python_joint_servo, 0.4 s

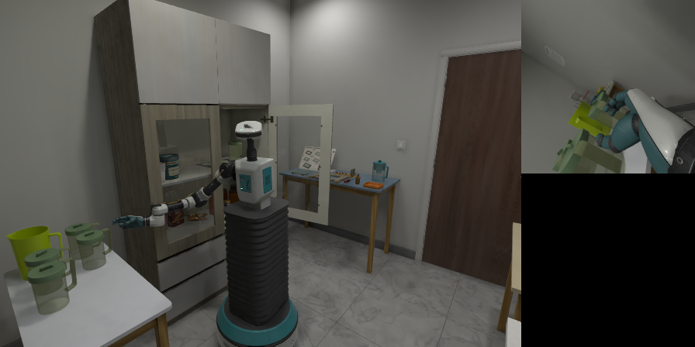R joints 11 47 88 137 30 0, 596 -541 939, 99 10 9, 10 -100 0, 44, tips 15 17 124, 24 77 125, 6 76 125, -10 40 66, -21 39 59. Torso joints 299. Base. Camera 1295 974 1558, -79 -57 -23, -58 81 -1
arm.servo_j([0.187, 0.812, 1.529, 2.385, 0.520, -0.001])
arm.gripper.move(0.044)
arm.move_thumb(0.015, 0.017, 0.124)
arm.move_index(0.024, 0.077, 0.125)
arm.move_middle(0.006, 0.076, 0.125)
arm.move_ring(-0.010, 0.040, 0.066)
arm.move_little(-0.021, 0.039, 0.059)
torso.move(0.299)
base.move(0.000, 0.000, 0.000)

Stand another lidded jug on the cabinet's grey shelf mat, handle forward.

arm.servo_j([0.326, 0.630, 1.459, 2.336, 0.508, -0.160])
